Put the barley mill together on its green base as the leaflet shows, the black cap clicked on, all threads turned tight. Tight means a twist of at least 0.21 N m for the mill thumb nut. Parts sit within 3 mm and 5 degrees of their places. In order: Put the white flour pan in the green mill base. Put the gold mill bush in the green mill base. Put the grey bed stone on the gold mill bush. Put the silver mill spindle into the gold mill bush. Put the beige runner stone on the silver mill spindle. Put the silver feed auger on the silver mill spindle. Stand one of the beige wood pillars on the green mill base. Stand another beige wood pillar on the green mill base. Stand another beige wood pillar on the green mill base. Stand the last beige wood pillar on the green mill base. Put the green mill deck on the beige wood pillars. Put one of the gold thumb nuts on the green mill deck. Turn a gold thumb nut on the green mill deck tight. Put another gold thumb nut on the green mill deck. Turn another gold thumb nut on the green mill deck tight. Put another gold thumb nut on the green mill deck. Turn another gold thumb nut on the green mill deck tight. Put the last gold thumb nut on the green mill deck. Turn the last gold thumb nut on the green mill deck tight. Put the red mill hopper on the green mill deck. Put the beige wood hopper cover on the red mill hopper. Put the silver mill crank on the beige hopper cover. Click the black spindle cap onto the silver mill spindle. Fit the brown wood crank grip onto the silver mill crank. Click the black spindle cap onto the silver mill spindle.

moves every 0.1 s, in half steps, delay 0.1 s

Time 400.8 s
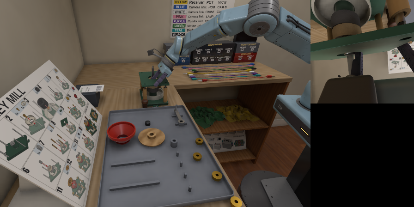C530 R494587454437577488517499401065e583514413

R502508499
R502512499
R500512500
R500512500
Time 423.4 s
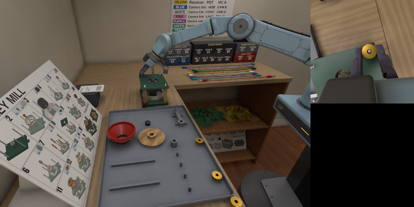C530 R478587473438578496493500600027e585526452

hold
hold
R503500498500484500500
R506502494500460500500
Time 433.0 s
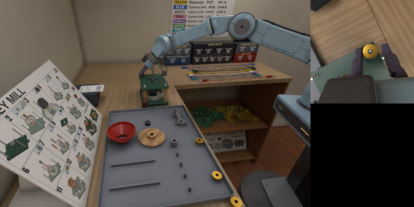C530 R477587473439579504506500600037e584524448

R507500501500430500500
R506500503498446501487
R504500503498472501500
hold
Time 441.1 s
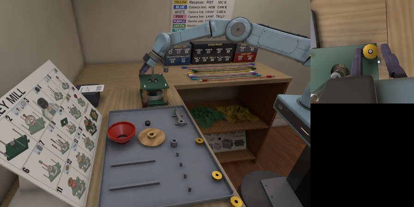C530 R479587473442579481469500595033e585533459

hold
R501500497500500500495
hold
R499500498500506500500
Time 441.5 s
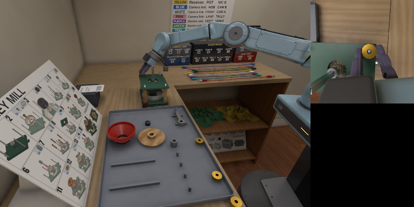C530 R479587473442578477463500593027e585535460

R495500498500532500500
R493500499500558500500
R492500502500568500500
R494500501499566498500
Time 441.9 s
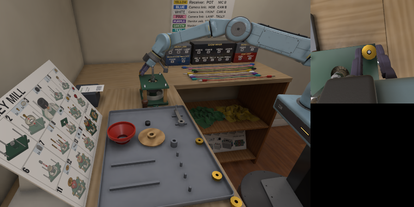C530 R478587473439578491485500599026e585528456

R498500501500544500500
R500500500498518501500
hold
hold
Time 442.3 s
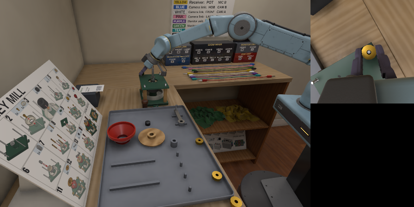C530 R477587474439578511517500599026e583524445

R502500499500502500511
hold
hold
hold
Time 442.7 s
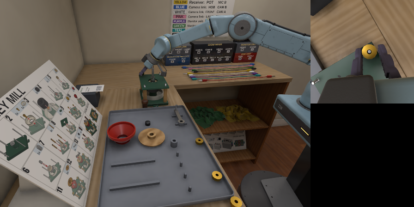C530 R477587474439578511518500598035e583524445

R502500499499488498500
R503500494499462498500
R508500493500440500500
R508500498500430500500
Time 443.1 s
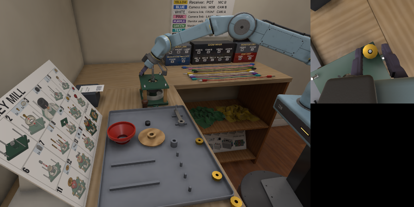C530 R477587473439579503506500600037e584525449

R508498502500434500487
R505502504498460501500
R503500501498486501500
hold
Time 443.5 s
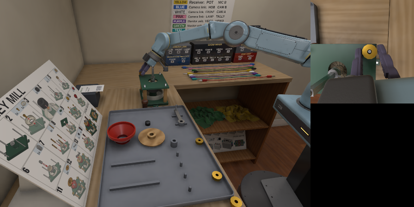C530 R479587473442579479465500594029e585535460

R499500498500504500500
R496500500500530500494
R493500499500556500500
R492500502500566500500
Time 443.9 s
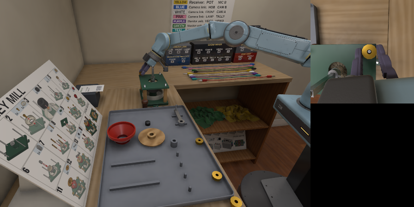C530 R479587473441579482472500596027e585533459

R494500501500568500510
R496500502500548500500
R498498501500522500500
hold
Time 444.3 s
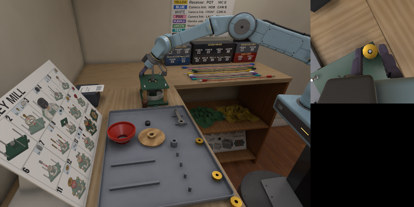C530 R477588473439579510515500599037e583524446

R498500501500500500500
R502500499500478500500
R506502494500450500500
R509500495500434500500
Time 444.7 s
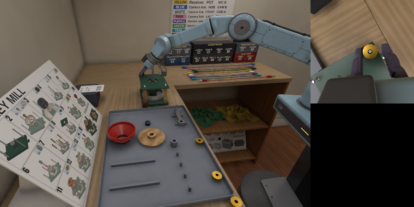C530 R477587473439579507512500599037e583524448

R508498498500430500500
R506498503498444501487
R505500504498470501500
hold
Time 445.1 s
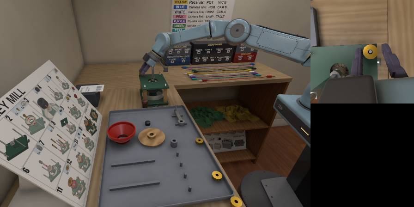C530 R479587473442579479466500594037e585534460

hold
R499502498500514500494
R495502498500540500500e501450472
R493502499500562500500
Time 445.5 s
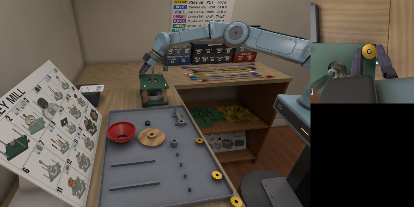C530 R479587473442578479467500594027e586534460

R492502502500570500500
R495502503499562498510
R498500501499536498500
R500500500500514500500
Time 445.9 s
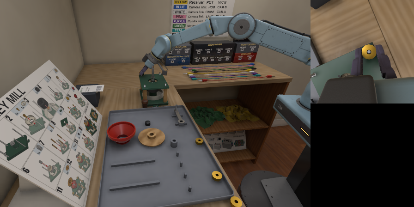C530 R477587474439579508512500599027e583525447

hold
R500500500500492500500
R503502496500466500500
R508502493500442500500
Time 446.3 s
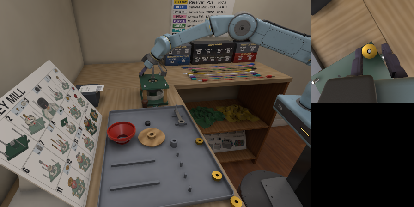C530 R477587474439579510516500599037e583524445

R509500495500432500500
R507496501500432500487
R505498504498454501500
R504500503498480501500
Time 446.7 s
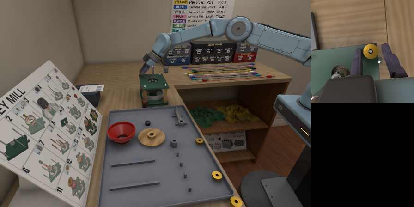C530 R479587473441579483471500596036e585532459

hold
R502500499500500500494
hold
R499500498500502500500
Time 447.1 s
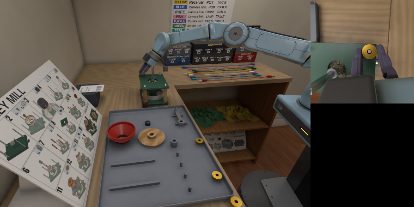C530 R479587473442578477463500593027e585536460

R497500499500524500500
R493500499500552500500
R492500502499566498500
R492502502499568498500
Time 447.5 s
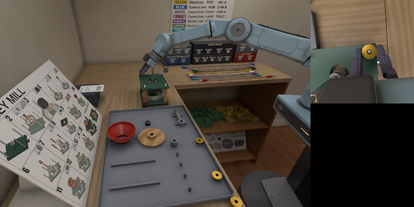C530 R478587473439578488481500598027e586530457

R495500503500552500510
R498500501500526500509
hold
hold
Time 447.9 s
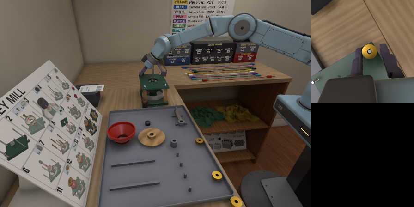C530 R477588474439579511518500598036e583524445

R502500499500484500500
R506500494500456500500
R508500493500436500500
R508500498500430500500
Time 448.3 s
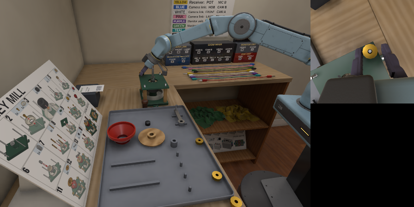C530 R478588473438579502504500600036e584525451

R505498502498438501488
R505500504498464501500
hold
hold
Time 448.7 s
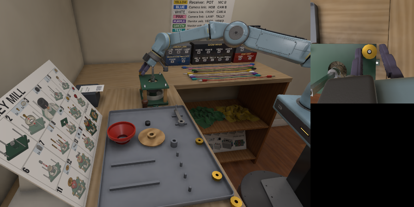C530 R479587473442579477464500593028e585535460

R499500498500508500494
R495500498500534500500e500454475
R493500499500558500500
R494500501500568500500
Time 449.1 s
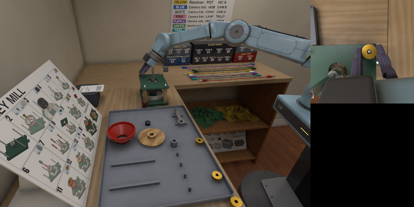C530 R478587473440578483473500596026e585532459

R494500501500566500506
R498500501500544500500
hold
R502498499
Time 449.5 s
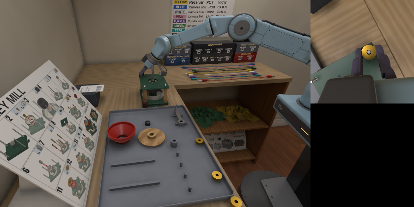C530 R477588474439578510516500599025e583524445

hold
hold
hold
R502498499499502498511
hold
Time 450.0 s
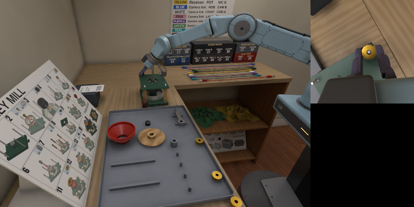C530 R477588474439578511517500598025e583524445

R500500500500500500500
hold
R501502497500486500500
R505502493500460500500
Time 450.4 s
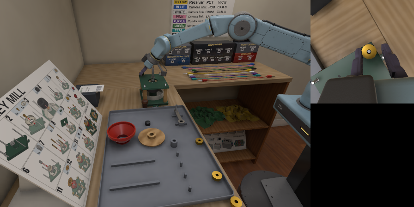C530 R477587474439579511518500598037e583524445

R509500495500440500500
R509498500498432501500
R506498503498436501487
R506500506498460501500
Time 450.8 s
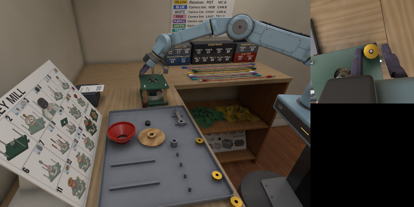C530 R478587472440579487480500598037e585529457

hold
hold
hold
R499498498500500500494
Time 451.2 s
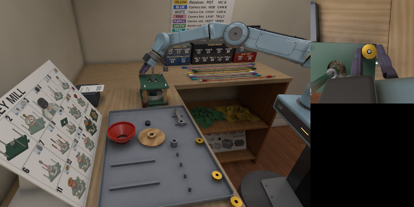C530 R479587473443578477463500593027e585536460

R499498498500508500500
R495500498500532500500
R493500499500558500500
R492500502500568500500
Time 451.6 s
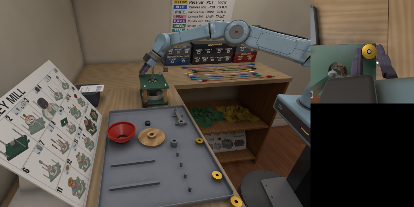C530 R479588473440579483473500596027e585532459

R494500501500566500510
R496498502500544500500
R498498501500518500500
hold
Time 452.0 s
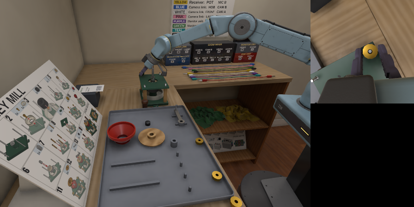C530 R477588473439579510516500599035e583524446

hold
R503502498500476500500
R508502493500448500500
R508500498500432500500
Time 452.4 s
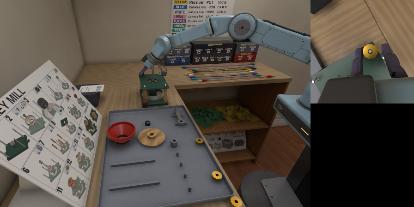C530 R477588473439579507511500599037e583524448

R506498499500430500500
R505500502500446500487
R504500503498474501500
hold
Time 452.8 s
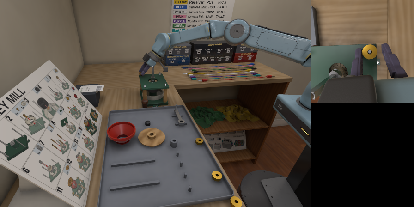C530 R479587473442579479466500594036e585534460

hold
R499500498500516500494
R496500500500544500500
R494500501500562500500
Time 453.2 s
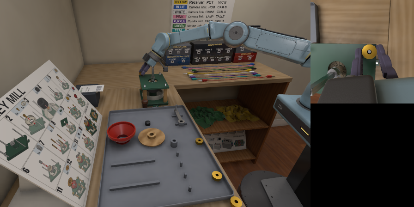C530 R479587473441578480467500594027e585534460

R492502502499568498500
R495500503499562498510
R496500502500534500509
hold
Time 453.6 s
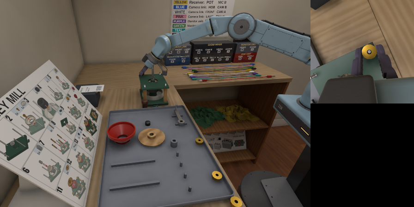C530 R477588474439579508513500599028e583525447

hold
R502500499500492500500
R504502495500466500500
R508500493500440500500
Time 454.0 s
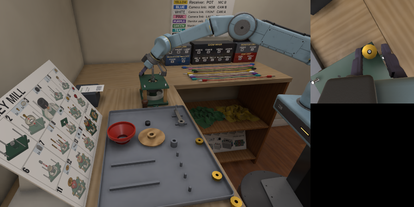C530 R477588474439579510516500599036e583524446

R508500498500432500500
R507498501500434500488
R505500502498456501500
R502500503498484501500
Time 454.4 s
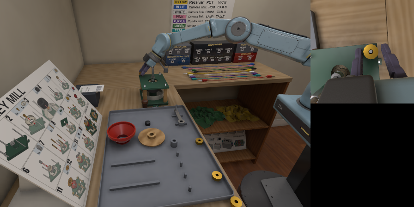C530 R479587473441579482469500595036e586533460

hold
R500498496500504500497
R495498496500526500500
R492498498500554500500e499440457
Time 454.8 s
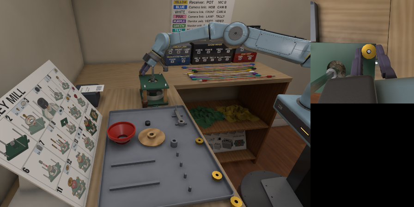C530 R479588473442579478464500593026e585535461

R491500500500568500500
R491500500500568500510
R494498501498550501500
R497498499498524501500
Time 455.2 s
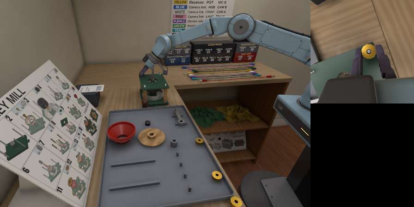C530 R477588474439579505507500600026e584525449

R501500502500506500500
R501500502
R501500497500482500500
R506500494500454500500
